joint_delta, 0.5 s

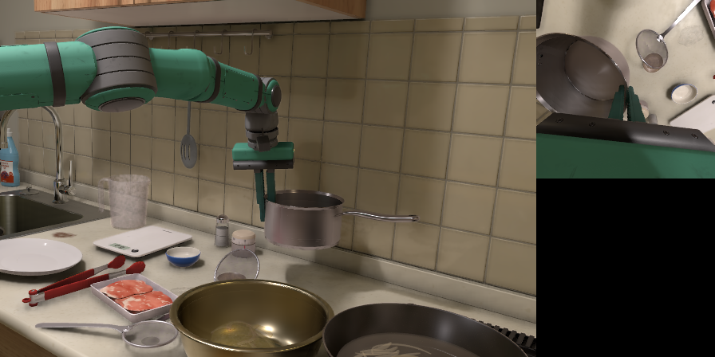R joints -36 100 -109 47 -70 71 -20, 502 713 152, 5 20 -98, -98 -17 -9, 8. Camera 803 -372 444, -27 95 -18, 96 28 5

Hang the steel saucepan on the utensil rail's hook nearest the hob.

R564543508658486469522492
